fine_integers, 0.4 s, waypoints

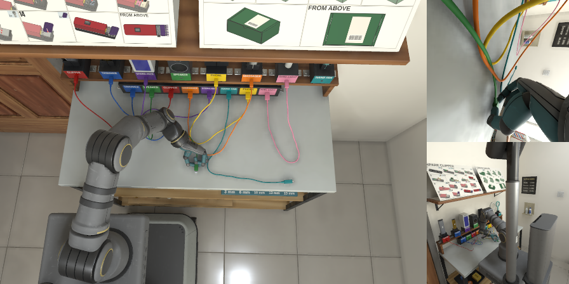R 349 -240 2, -70 0 -71, -1 -100 0, 3, tips 15 27 90, 15 49 91, 6 36 58. Base. Camera 95 -307 1145, 29 1 -96, 2 -100 0
34924,-24016,192,-29042,83,11962,264,1456,2735,8979,1528,4894,9112,573,3624,5823,0,0,0

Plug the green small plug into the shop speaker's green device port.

34848,-23712,2165,-28999,-95,11946,3,1650,4122,8270,1830,3492,8298,575,3626,5330,-8,-2,-1
